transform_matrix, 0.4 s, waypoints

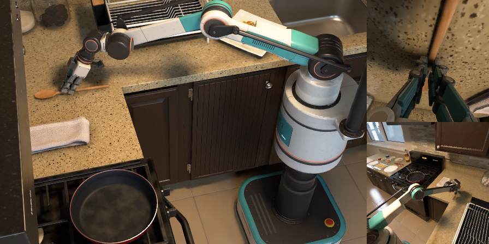R 952 -330 943, 51 -2 -86, 4 100 0, 10. Camera 892 1272 2446, -17 -65 -74, -97 25 1
matrix: -0.858 0.041 0.511 0.952 0.037 0.999 -0.018 -0.330 -0.512 0.003 -0.859 0.943; gripper: 0.010

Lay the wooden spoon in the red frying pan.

matrix: -0.859 0.041 0.511 0.927 0.037 0.999 -0.019 -0.315 -0.511 0.003 -0.860 1.055; gripper: 0.000
